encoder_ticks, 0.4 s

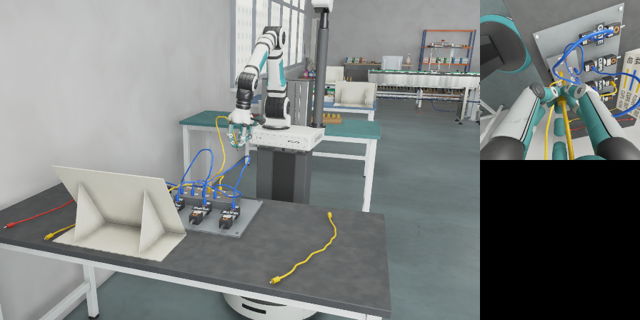R joints -6 12 108 -9 57 72, 556 18 1089, 7 -12 -99, 46 -87 14, 9, tips 0 -11 145, 12 -3 146, 9 11 146, -9 10 146, -11 -4 146. Torso joints 704. Base. Camera 1995 710 1499, -87 -41 -29, -43 90 1
1984,2182,3281,1948,2694,2871,9,0,-11,145,12,-3,146,9,11,146,-9,10,146,-11,-4,146,704,0,0,2048

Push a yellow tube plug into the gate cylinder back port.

1984,2178,3285,1948,2694,2871,19,0,11,130,-19,6,120,-11,-16,120,13,-17,119,20,6,119,704,68,19,2049
